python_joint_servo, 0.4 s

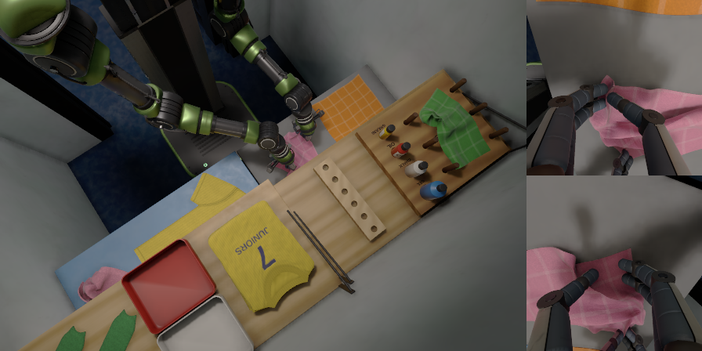R joints -48 12 63 155 43 41, 440 127 -2, -2 -1 -100, -94 -34 2, 29, tips 0 -31 145, 12 14 148, -12 18 147. L joints 11 -18 95 15 -39 156, 394 264 -2, 0 0 -100, 100 -7 0, 0, tips 0 -2 143, 12 -17 146, -12 -17 146. Torso joints 679. Base. Camera 664 -109 1376, -16 10 -98, 57 82 0
right.servo_j([-0.831, 0.217, 1.107, 2.702, 0.755, 0.713])
right.gripper.move(0.029)
right.move_thumb(0.000, -0.031, 0.145)
right.move_index(0.012, 0.014, 0.148)
right.move_middle(-0.012, 0.018, 0.147)
left.servo_j([0.194, -0.311, 1.662, 0.268, -0.686, 2.726])
left.gripper.move(0.000)
left.move_thumb(0.000, -0.002, 0.143)
left.move_index(0.012, -0.017, 0.146)
left.move_middle(-0.012, -0.017, 0.146)
torso.move(0.679)
base.move(0.000, 0.000, 0.000)

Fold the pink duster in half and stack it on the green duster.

right.servo_j([-0.830, 0.221, 1.094, 2.707, 0.751, 0.712])
right.gripper.move(0.007)
right.move_thumb(0.000, -0.017, 0.142)
right.move_index(0.012, 0.003, 0.143)
right.move_middle(-0.012, 0.007, 0.143)
left.servo_j([0.195, -0.311, 1.663, 0.269, -0.687, 2.726])
left.move_thumb(0.000, -0.009, 0.139)
left.move_index(0.012, -0.008, 0.143)
left.move_middle(-0.012, -0.010, 0.143)
